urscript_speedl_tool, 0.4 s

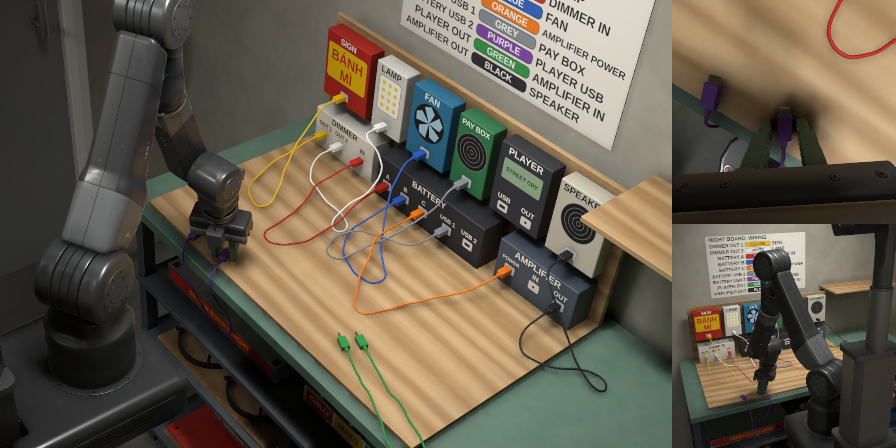R -122 1327 1541, 5 97 23, 97 1 -23, 28. Base. Camera 1357, 5 63 78, 100 -7 0

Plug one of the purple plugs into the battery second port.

speedl(in_tool([0.000, 0.000, -0.001, 0.00, 0.00, 0.00]), a=5)
rq_move(255)
set_base([0.000, 0.000, 0.000])
